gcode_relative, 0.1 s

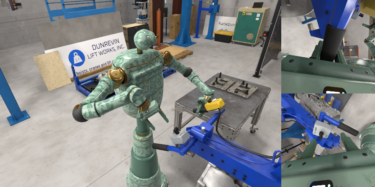R 416 -262 795, 51 31 -80, -56 -59 -58, 75. L 402 202 590, 17 -93 -32, -45 -36 82, 33. Base. Camera 875 -812 1418, -63 58 -52, 70 71 -4

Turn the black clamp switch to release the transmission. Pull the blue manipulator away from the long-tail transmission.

T1 G91 G1 X3.1 Y-7.5 Z-4.6 A-1.7 B-1.3 C3.2 S74.6
T2 G91 G1 X0.0 Y0.0 Z0.0 A0.0 B0.0 C0.0 S0.0
